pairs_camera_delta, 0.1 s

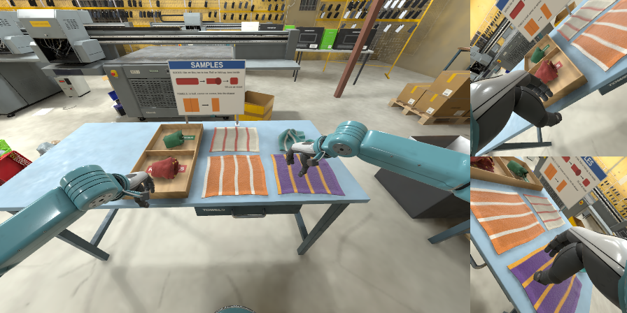R 223 40 582, 0 74 67, -34 -63 70, 48, tips 15 14 125, 21 78 126, 4 77 126. L -288 135 519, 0 74 67, 17 66 -73, 40, tips 15 -20 124, 21 -75 125, 4 -75 125. Base. Head 0 42. Camera 1384, 0 -74 -67

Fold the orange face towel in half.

R: position x=-22 y=+11 z=+5 rotation rx=+0.1 ry=+2.6 rz=+2.4 thumb thumb_x=+0 thumb_y=+2 thumb_z=-1 index index_x=+0 index_y=-4 index_z=+0 middle middle_x=+0 middle_y=-2 middle_z=-1 | L: position x=+26 y=-7 z=+12 rotation rx=+0.0 ry=+0.8 rz=+0.7 grip=+1 thumb thumb_x=+0 thumb_y=+0 thumb_z=+0 index index_x=+0 index_y=+0 index_z=+0 middle middle_x=+0 middle_y=+0 middle_z=+0 | base forward=+0 left=+0 turn_left=+0.0 | head pan=+0.1 tilt=-0.1
